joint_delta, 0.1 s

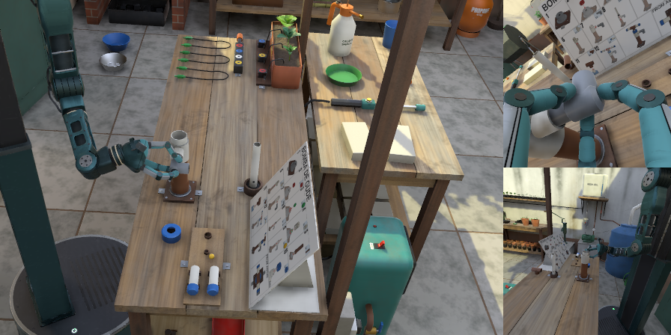R joints 94 -10 79 107 -90 42, 291 -287 195, 83 -44 -35, -48 -25 -84, 30, tips 0 -24 150, 19 11 150, -21 12 151. Torso joints 832. Base. Camera -169 -1426 1253, 41 64 -65, 87 -48 7

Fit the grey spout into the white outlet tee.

R462476647368575673485t500520490i475486485m527485483 B500500500
